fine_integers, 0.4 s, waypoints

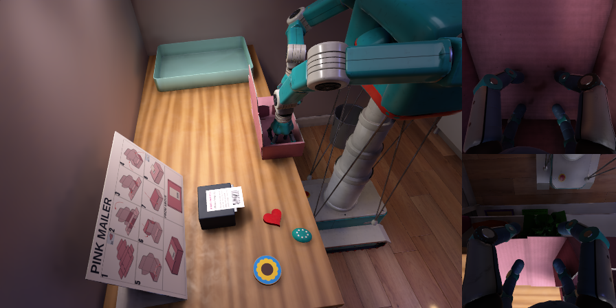R 299 -193 56, 1 -1 -100, 71 70 0, 67, tips 0 -41 123, 42 0 123, 0 39 123, -42 0 123. L 383 25 15, 0 1 -100, -71 -71 -1, 60, tips 0 37 123, 36 0 123, 0 -37 123, -37 0 123. Base. Camera 605 751 795, -2 -66 -75, -99 9 -6
29921,-19284,5644,12113,28830,-153,6718,0,-4131,12289,4151,0,12273,0,3928,12290,-4154,0,12289,38306,2460,1489,-28970,11984,2,5991,0,3653,12302,3551,0,12267,0,-3678,12293,-3724,0,12291,0,0,0

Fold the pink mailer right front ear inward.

30634,-14208,5539,12123,28835,-171,7143,0,-4138,12287,4186,0,12276,0,4386,12286,-4146,0,12266,38132,2699,273,-28938,11982,104,6069,0,3669,12315,4051,0,12467,0,-3763,12369,-3534,0,12451,8,0,0
